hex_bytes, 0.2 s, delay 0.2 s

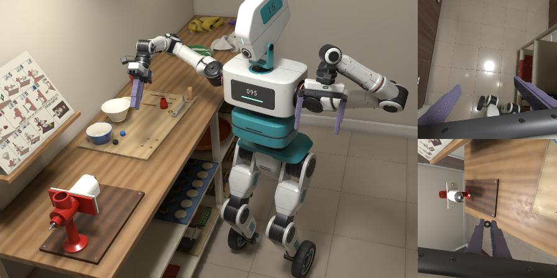R -373 982 1705, -19 68 -71, 31 72 62, 16. L 312 941 1403, -16 95 -25, -99 -15 9, 128. Base. Camera 1264, -4 56 82, 100 7 0

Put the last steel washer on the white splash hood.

74C6D9A048F57E189EEDA800800800800800800000800800800
